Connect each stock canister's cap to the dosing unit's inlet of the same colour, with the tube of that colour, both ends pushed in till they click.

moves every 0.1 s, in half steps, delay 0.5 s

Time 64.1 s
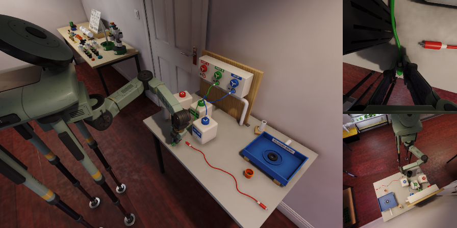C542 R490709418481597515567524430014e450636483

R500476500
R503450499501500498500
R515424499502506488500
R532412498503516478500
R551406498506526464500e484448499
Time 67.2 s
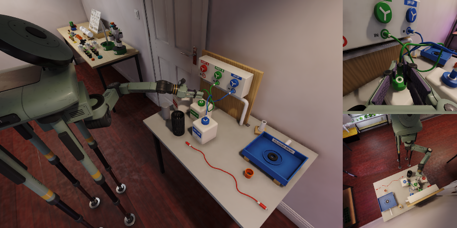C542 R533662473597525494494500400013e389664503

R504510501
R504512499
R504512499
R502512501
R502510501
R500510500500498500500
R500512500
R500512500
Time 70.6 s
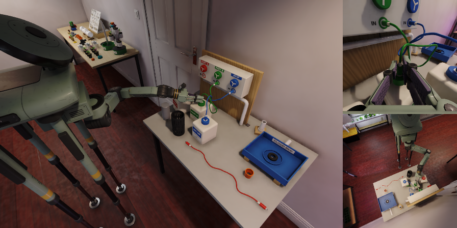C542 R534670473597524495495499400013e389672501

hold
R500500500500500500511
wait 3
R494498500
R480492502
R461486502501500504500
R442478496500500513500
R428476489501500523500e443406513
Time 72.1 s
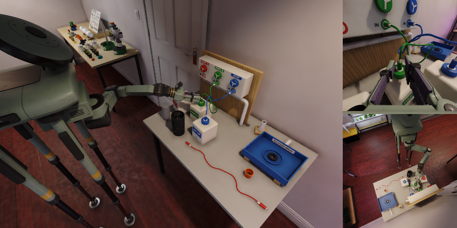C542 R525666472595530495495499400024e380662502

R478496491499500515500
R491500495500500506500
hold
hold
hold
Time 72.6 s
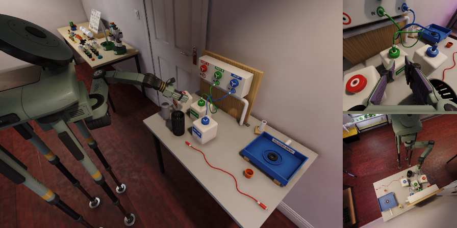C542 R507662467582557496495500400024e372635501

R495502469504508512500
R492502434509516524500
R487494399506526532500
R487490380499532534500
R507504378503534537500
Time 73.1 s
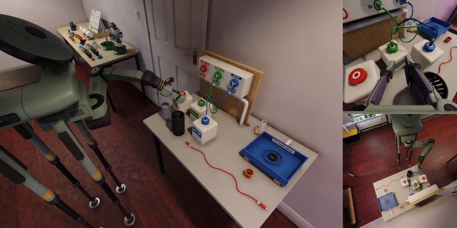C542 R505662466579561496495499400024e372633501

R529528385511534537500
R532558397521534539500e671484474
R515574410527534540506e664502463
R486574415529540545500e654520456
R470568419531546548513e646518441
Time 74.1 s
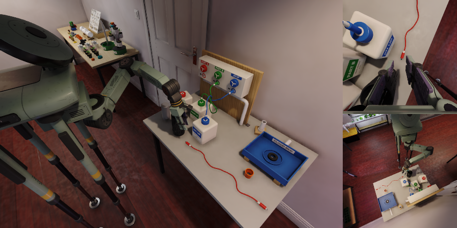C542 R504679416516598491439503421037e434619489

R509548503503502503500
R502536501
R500522500
R501510498
hold
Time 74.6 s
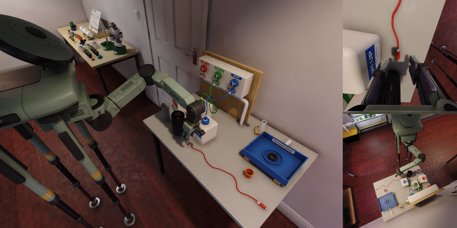C542 R511695413486598516424500435050e460622469

R500500500
hold
hold
hold
hold
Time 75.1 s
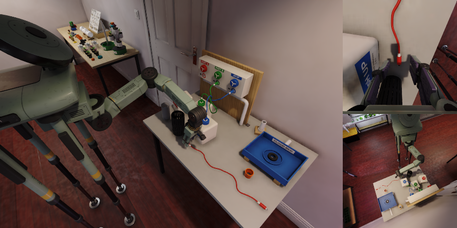C542 R512701413486598516424500435050e461625469

R503514499500500500489
R505530497501500498485
R505538497
R503534499
R502524501
R502516501
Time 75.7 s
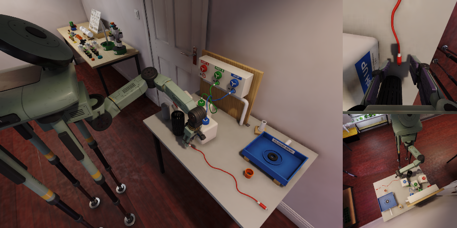C542 R512702413486598516424500435049e461625469

R500508500
hold
R500500500500500500465
hold
hold
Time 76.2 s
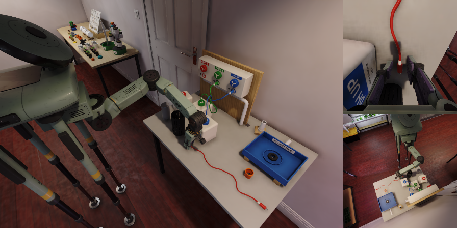C542 R513709412487598516424501435035e462629469

hold
hold
hold
hold
hold
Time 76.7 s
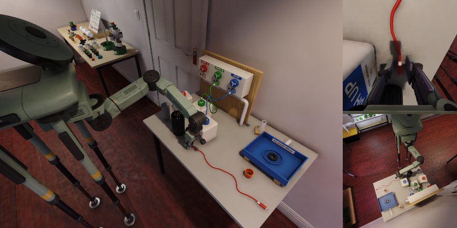C542 R513709412487598516424500435023e462629469

hold
hold
hold
hold
R500478500
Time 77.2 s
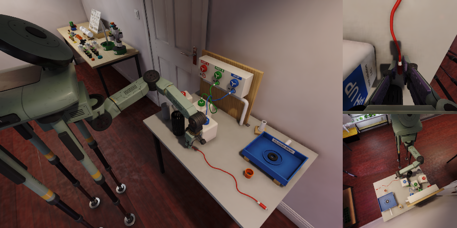C542 R513709412487598516424500435014e462629469

R497452501500502500500
R489422503497508497500
R479404508494514492500
R465390511491522482500
R451388513487530477500e417472567
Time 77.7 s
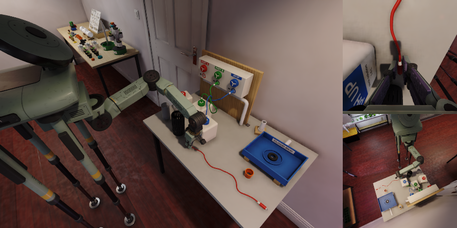C542 R513706412487598516424501435013e462629469

R447392514486534472500e412502576
R448394517487534470500e405504572
R449392521490534467500e400496560
R449394525495534469500
R450394536501534473500
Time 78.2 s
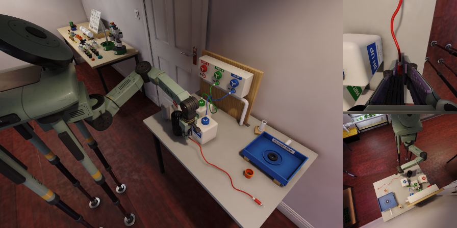C542 R506683414501599511415507448013e448617478

R451398547508534477500
R452402562514532482500e412496526
R457410572520530485500e418494517
R470418585523532489500e430504515
R483426597524534491500e439514513
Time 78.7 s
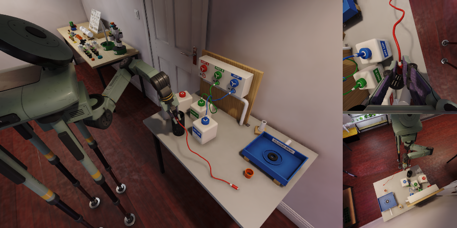C542 R492655421531595499408530475013e423617494

R504442609521538492500e447524514
R527460610518540491500e446518510
R553484608513542494500e471528511
R571508597509540497500e513540511
R584528591508540501500
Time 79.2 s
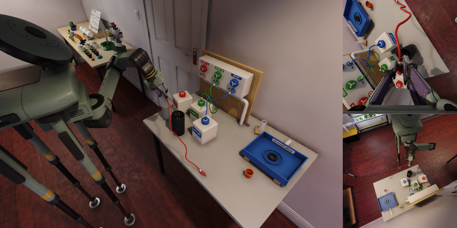C542 R482631441544590504411544510013e402618499

R589540588509538505500
R586544583510536508500
R586548583512536508500
R584550583512532508500
R583548580510530508500
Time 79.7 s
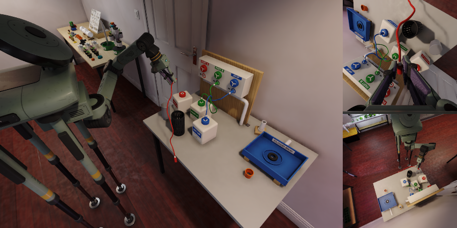C542 R496628467547588495423544547013e400626502

R575542567507522504500
R564536555506514502500
R548528539
R536520526
R525514514
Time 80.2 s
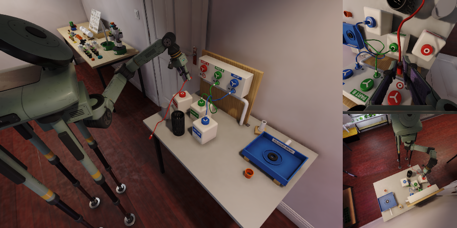C542 R518640489537592489439533572013e418630499

R516508509
R507504504
hold
hold
hold
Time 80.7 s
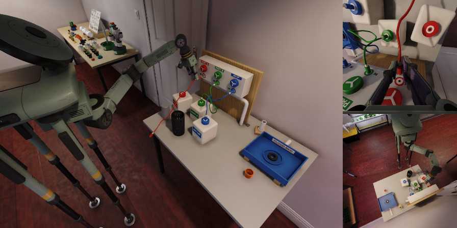C542 R530646499536593489444531576013e428631496

hold
hold
hold
hold
R504498501
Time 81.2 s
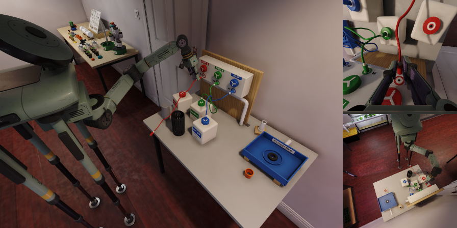C542 R530647500536593489443531576013e428631495

R508496503
R509496505
R509498505
R509498505
R509498505499500502500
R506498506
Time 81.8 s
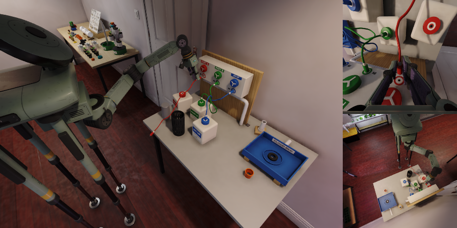C542 R531647500536593489443531576013e429630495

R506500506
R508500507
R511500506
R509500505
R508500507
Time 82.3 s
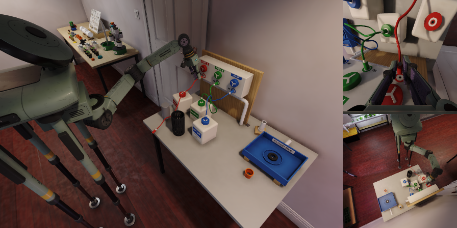C542 R533646501535593488443531576013e432629493

R510500508501500498500
R512500508
R514502509503498497500
R517502512504498495500
R518502514
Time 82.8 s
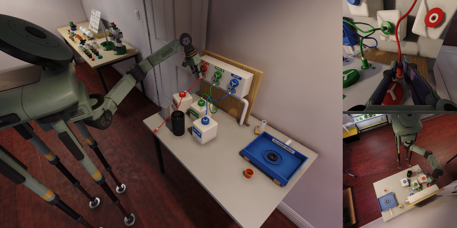C542 R535646503535593488443531576013e435628492

R520502515504498493500
R520504515
R524504516
R504504501500500500500
hold
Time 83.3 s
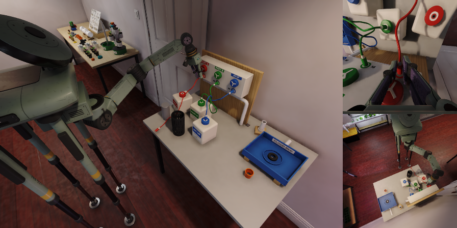C542 R536646503534593488443531576013e437628490

hold
hold
hold
hold
R502502501500500500500
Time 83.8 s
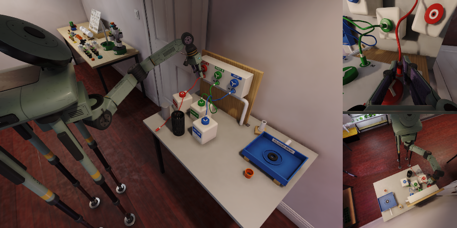C542 R537646504534593488443530576013e437627490

hold
hold
hold
R500500500
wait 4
R500500500500500500511
hold
hold
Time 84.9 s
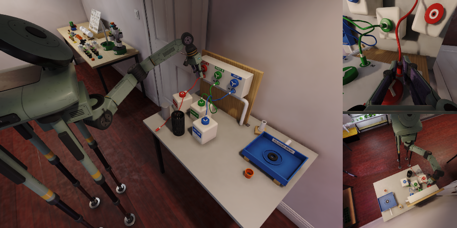C542 R537646504534593488443530576013e437627490

hold
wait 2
R496492499
R490476499
R475460492498492499500
R454456481496474501500
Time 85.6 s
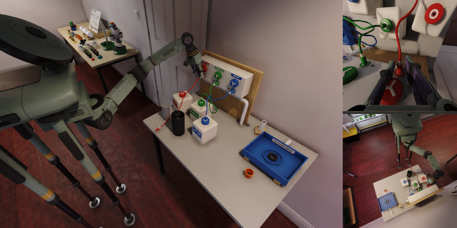C542 R537646504534593488443530576024e437627490

R437472467493456502500
R432502457489440501500
R432528452485428499500
R432536452484424497500
R430534450484422497500
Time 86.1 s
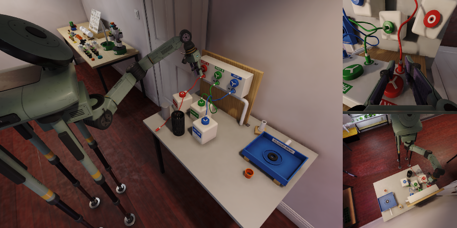C542 R530638501535593491434531568024e432625492

R428532449484420497500e432508515
R430530450482422496500e446506510
R430530450482422498500
R431532448482424498500
R430534445484422499500
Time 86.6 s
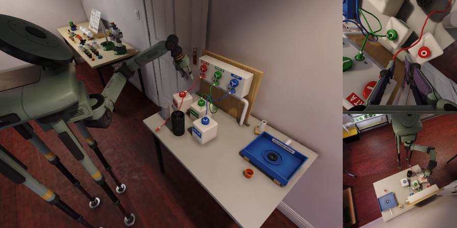C542 R514644490539592504409538517024e410628501

R428538445483424501500
R432542446483426501500
R433550446482426503500
R437556448480426504500
R442560453477426505500
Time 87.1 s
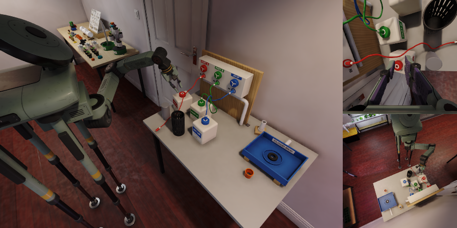C542 R495652476535592517423539448024e397627502

R449564458476426509500
R454566460477424513506
R461566464476424515500
R464566467478424516512e511516504
R466570468481424519500e515520505
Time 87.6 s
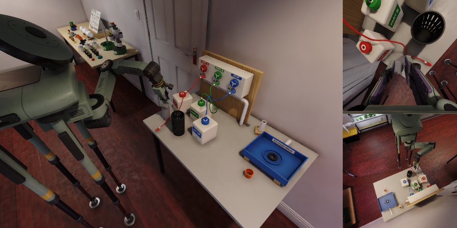C542 R478666463520596521474526407024e393624501

R470574471487434519509e515524507
R477572480493452515500e511522506
R485564489496470507510
R493552496499486504500
R499538497
